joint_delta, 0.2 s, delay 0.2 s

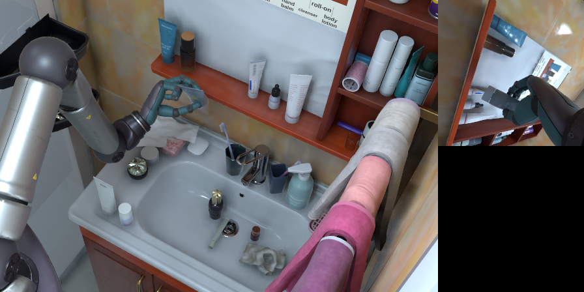R joints -40 66 -7 100 34 -91 -70, 629 225 499, 87 -49 1, 43 77 47, 24, tips 15 27 124, 24 67 126, 6 64 125, -10 43 56, -22 42 51. Torso joints 939. Camera 113 -543 1542, 37 47 -80, 82 -57 4

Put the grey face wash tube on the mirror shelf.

R524429460418409820382485t500511497i499494499m500495499r500500500l500500500
